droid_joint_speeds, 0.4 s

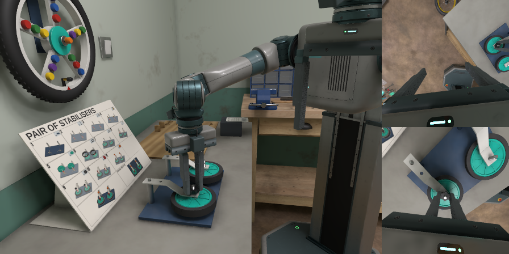R joints 73 13 -75 78 71 -98 156, 667 -20 75, 0 -1 -100, -100 6 0, 28. L joints 107 52 -89 107 104 -100 71, 562 301 304, 0 0 -100, 26 -97 0, 128. Torso joints 680. Base. Camera 978 519 442, -48 -83 -29, -86 51 -4

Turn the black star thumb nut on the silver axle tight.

[0.00, 0.00, 0.00, -0.01, 0.01, 0.00, -0.01, 0.67, 0.00, 0.00, 0.00, 0.00, 0.00, 0.00, 0.00, 0.00, 0.000, 0.000, 0.000, 0.000]
